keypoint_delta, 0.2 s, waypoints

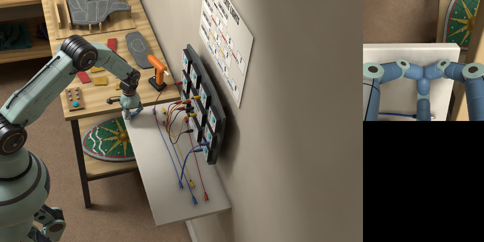R -145 1617 1489, 0 100 0, 23 0 97, 1, tips 0 -9 133, 7 4 133, -7 4 133. Base. Camera 2425, 4 74 67, 100 -5 0

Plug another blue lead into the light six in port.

R523496514495500476512500525t500486502i512507500m488507500
